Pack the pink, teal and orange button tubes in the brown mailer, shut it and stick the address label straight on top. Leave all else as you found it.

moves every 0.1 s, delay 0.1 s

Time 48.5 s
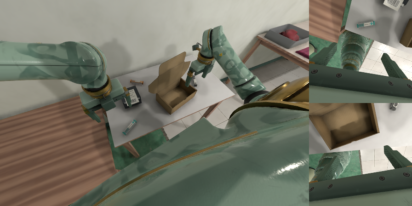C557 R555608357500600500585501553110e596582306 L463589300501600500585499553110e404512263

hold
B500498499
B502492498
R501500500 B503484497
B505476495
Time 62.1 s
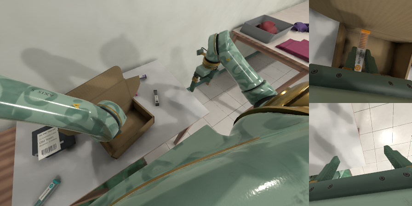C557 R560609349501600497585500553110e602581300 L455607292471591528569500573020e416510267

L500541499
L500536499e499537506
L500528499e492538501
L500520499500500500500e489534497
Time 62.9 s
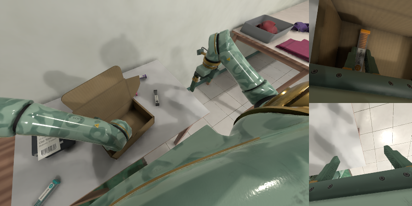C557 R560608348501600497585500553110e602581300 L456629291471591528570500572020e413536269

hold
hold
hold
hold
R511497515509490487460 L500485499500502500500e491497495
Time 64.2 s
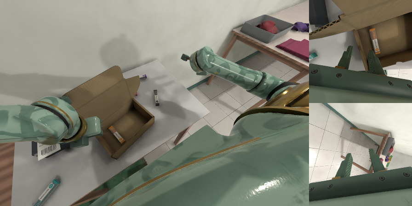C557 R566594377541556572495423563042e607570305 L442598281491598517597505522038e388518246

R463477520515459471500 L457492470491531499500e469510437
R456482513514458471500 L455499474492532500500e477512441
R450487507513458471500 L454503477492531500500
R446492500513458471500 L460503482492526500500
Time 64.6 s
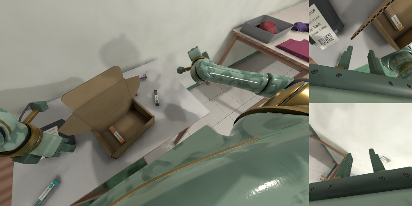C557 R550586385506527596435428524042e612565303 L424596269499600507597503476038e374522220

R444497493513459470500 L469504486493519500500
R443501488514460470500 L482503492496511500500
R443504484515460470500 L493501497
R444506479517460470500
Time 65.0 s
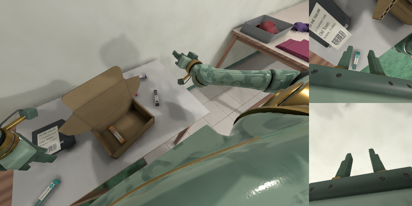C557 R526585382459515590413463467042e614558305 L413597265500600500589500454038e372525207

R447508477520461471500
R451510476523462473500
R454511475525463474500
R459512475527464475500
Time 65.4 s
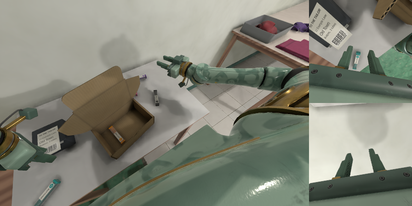C557 R505589373423516561440513421042e611558308 L413597265500600500589500454038e372525207

R462513477529465476500
R466514479531465477500
R469513481532465479500
R473514484534466481500
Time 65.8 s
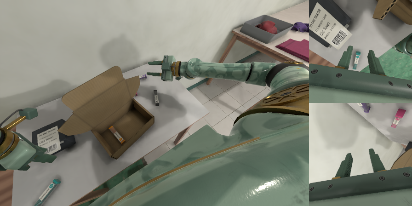C557 R489594363407527526495561421042e604560316 L413597265500600500589500454038e372525207

R476514488534466483500e473513517
R480513492534466484500e471511518
R482512494535465485500e469509517
R485512497535465487500e466507516
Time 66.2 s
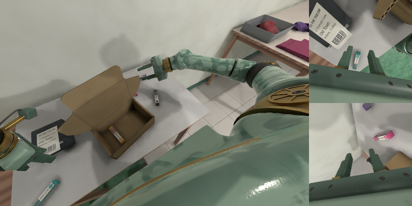C557 R480599358410543497542586470042e593564322 L413596265500600500589500454038e372525207

R487511499534464488500
R489510500533462489500
R490508501532461490500
R492506502530460491500
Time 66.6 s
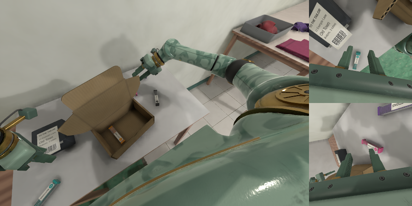C557 R474604358425563478552576540042e578567329 L413597265500600500589500454038e372525207

R493505502528459492500
R494504501526457493500
R495503500524457494500
R495505498518464495500
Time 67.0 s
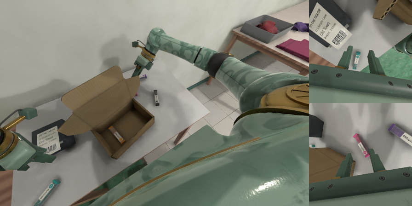C557 R471606359449580468516546588042e561564335 L413597265500600500589500454038e372525207

R494509497512473496500
R492517494507486498500
R491522491
R494516493
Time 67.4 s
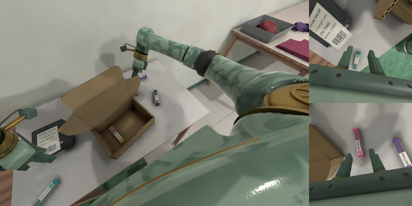C557 R468612357464587466487531594042e549563336 L413597265500600500589500454038e372525207

R498505498
R500500499500500500500
hold
R499501498
R494511493500501500500
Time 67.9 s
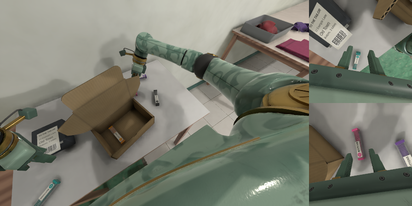C557 R467615356464587467487531594042e548565335 L413597265500600500589500454038e372525207

R488521487
R487526485500501500500
R488525487
R491520491
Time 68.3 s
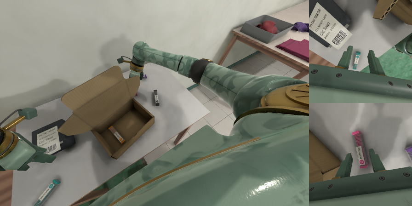C557 R462624351464587467489531594042e545569333 L413597265500600500589500454038e372525207

R494513494
R498506498
hold
hold
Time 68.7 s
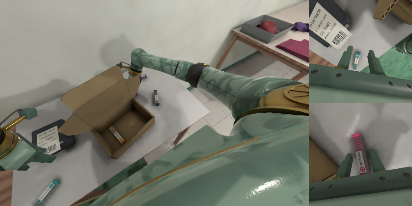C557 R460628349463587467489531594042e543572331 L413597265500600500589500454038e372525207

R500499499500500500475
hold
hold
hold
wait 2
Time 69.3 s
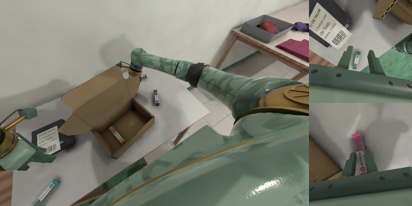C557 R460628349463587467489531594021e543572331 L413597265500600500589500454038e372525207

hold
hold
R501489501
R504475503
R512463510499501499500
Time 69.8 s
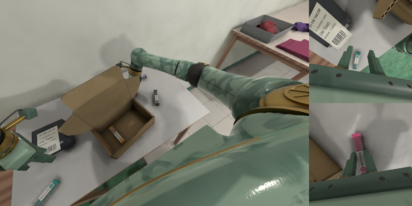C557 R460627349463587467489531594021e543572331 L413597265500600500589500454038e372525207

R523462516499502497500
R535466519499506495500
R544472517500511493500
R551479506501515491500
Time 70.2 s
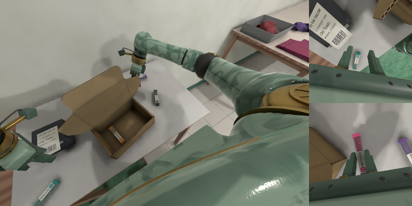C557 R469612355465588468494532595021e551564335 L413597265500600500589500454038e372525207

R552484492503517491500
R548489477504517492500
R541491465505516493500
R528493455506515495500
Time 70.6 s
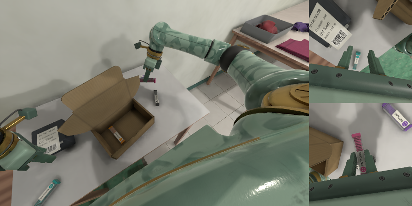C557 R489605354470593481520526594021e573557335 L413597265500600500589500454038e372525207

R513494449507515497500
R496495448507514499500
R481496450509513502500
R470497454509513503500
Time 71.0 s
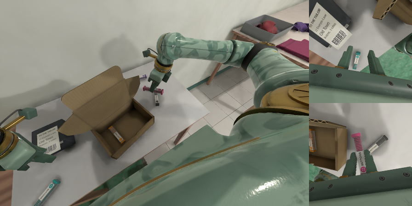C557 R496602334472596498542514590021e584554332 L413597265500600500589500454038e372525207

R465497457509513504500
R462498460509514504500
R462500463508514503500
R468503471506512502500
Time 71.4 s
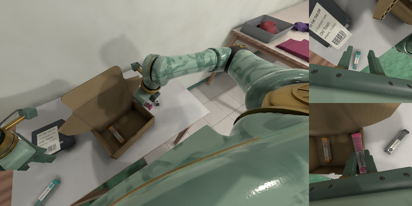C557 R482601316469594517558504581021e566559336 L413597265500600500589500454038e372525207

R477505480504509501500
R488504490502505500500
R497501496501502500500
hold
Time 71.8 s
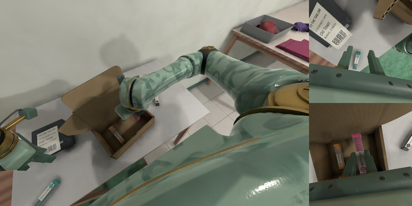C557 R472602307470591528568500573021e546560337 L413597265500600500589500454038e372525207

hold
R502513501
R503528501
R503538501
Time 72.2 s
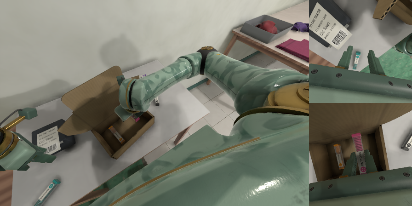C557 R472604307471591528569500573021e546562336 L413597265500600500589500454038e372525207

R502539500
R501534499
R501526500
R501519500
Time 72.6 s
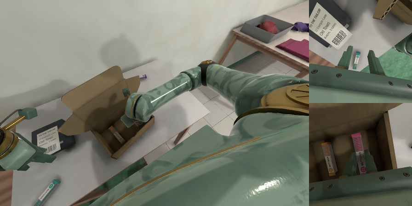C557 R473620307471591528569500573021e550572332 L413597265500600500589500454038e372525207

R501515500
R500508499
R500502499500500500518
hold
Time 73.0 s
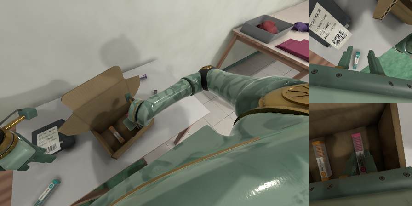C557 R473626307471591528569500573021e552575330 L413597265500600500589500454038e372525207

hold
hold
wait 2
R500487500
R500472500500497500500
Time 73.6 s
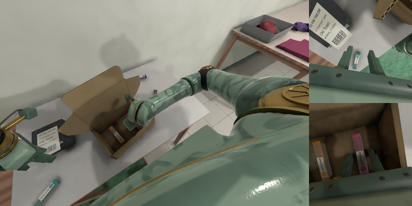C557 R473626307471591528569500573039e552575330 L413597265500600500589500454038e372525207

R500461500500488499500
R501455500500478498500
R505452504499473498500
R509455509499472498500
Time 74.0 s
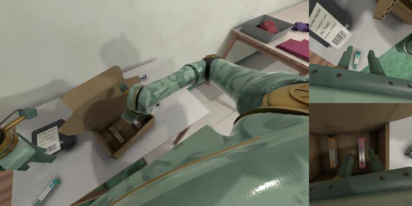C557 R473609308467592521551499586039e552566334 L413597265500600500589500454038e372525207

R516469517500473498500
R522483524500475499500
R526493528500476499500
R527496529500477499500
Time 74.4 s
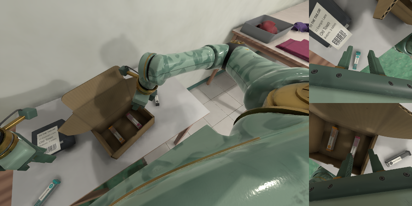C557 R481598316463593507516499599039e567556337 L413597265500600500589500454038e372525207

R524497526500480498500
R519497520500484499500
R510498511501490499500
hold
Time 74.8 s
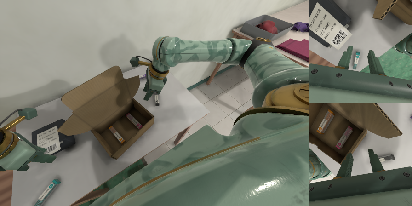C557 R490597326464593497489499599039e581552334 L413597265500600500589500454038e372525207

hold
hold
hold
B494497504
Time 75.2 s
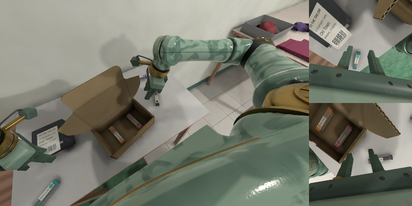C557 R490597326465594497487499599039e582551333 L413597265500600500589500454038e372525207

B483492512
B472487522
R503498497500500501500 B462482529
B454478534
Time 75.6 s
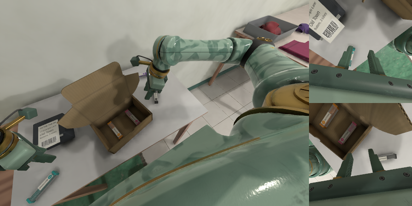C557 R490597326465594497487499599039e581551334 L413597265500600500589500454038e370525210

B449475538
B447474540
B448474540
B451476537
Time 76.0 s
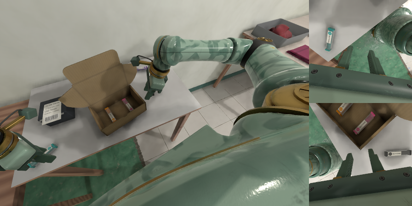C557 R490597326465594497487499599039e581551334 L413597265500600500589500454038e369525211

B458480531
B466484525
B477489517
B489495508
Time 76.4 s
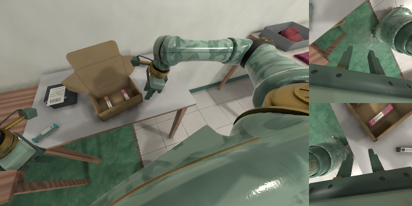C557 R490597326465593497487499599039e581552334 L412597265500600500589500454038e370525209

hold
hold
hold
hold
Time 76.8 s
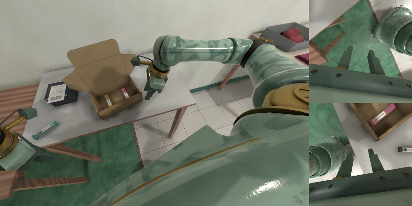C557 R490597326465594497488499599039e582551333 L413597265500600500589500454038e372525207

hold
hold
L487502507501502499504
L473504515502504498500
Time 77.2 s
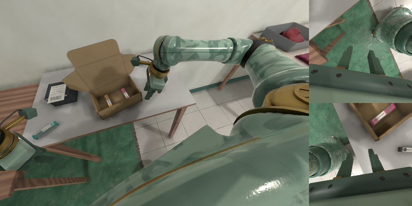C557 R490597326465594497488499599039e582551333 L412597265500600500589500454038e372525207

L460506522504505497500
L452507526504506497500
L448507528505507497500
L447508529505508497500
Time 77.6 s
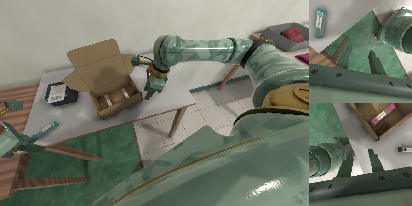C557 R490597326465594497488499599039e582551333 L395599275505600505585498447042e371529204

L448508529505507498500
L450510529505507498500
L454517528505507497500
L462525525505507497500
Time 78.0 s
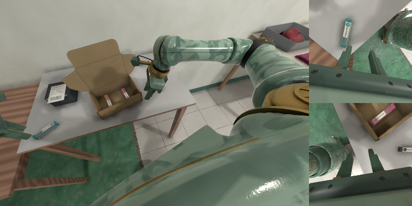C557 R490597326465594497488499599039e582551333 L373604287510599511578498438042e371533209

L476528519505506498500
L491526512504504500500e504513514
L499516505
hold
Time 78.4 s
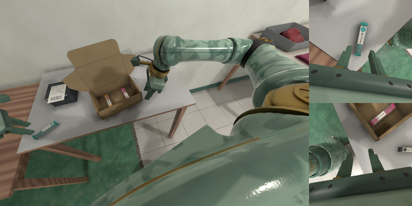C557 R490597326465594497488499599039e582552333 L365615294514598515573500432042e373541218

L500500500500500500500
hold
hold
hold
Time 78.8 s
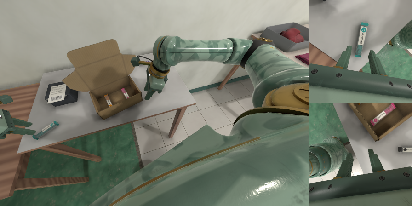C557 R490597326465594497488499599039e582552333 L365615294514598515573500432042e374541218

hold
hold
L501499500
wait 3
L504512504501499500500
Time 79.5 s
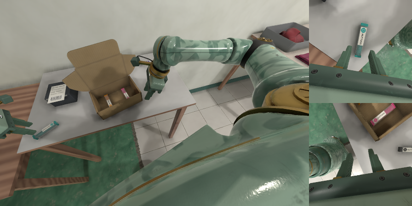C557 R490597326465594497488499599039e582552333 L365615294514598515573500432042e374541218

L507524507
L507529507
L505526506
L504520503
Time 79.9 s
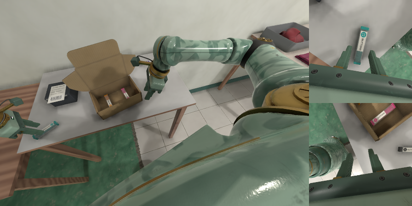C557 R490597326465594497488499599039e582552333 L367623297514598516574500433042e375546221

L503513501
hold
L500501500
hold
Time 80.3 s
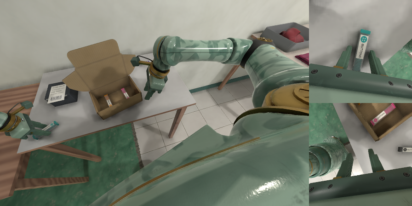C557 R490597326465594497488499599039e582552333 L368630298514598516574500433042e376549223

L500500500500500500475
hold
hold
hold
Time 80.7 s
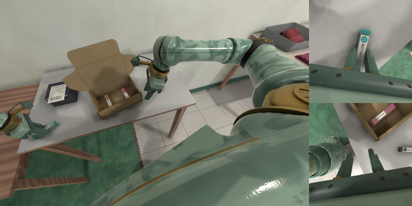C557 R490597326465594497488499599039e582552333 L368630298514598516574500433020e376549224

hold
L500499500500500500496
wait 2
L502487500
L504474502500499500500
L514466509500494500500
L526466517500489500500e498478506
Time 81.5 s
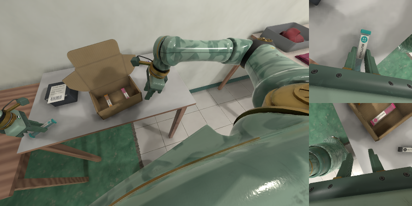C557 R490597326465594497487499599039e582552333 L369623299514598516575500434020e376547223

L536470522500485500500e501478512
L542474524501482500500e503481515
L545478523501481500500e506483518
L547482521501481500500
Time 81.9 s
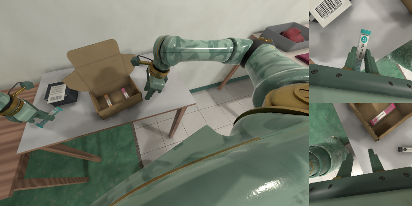C557 R490597326465594497487499599039e582551333 L385610308509598520588501453020e376538226

L548485519501480500500
L550489518501479500500
L550491520501479499500
L549493522501478499500
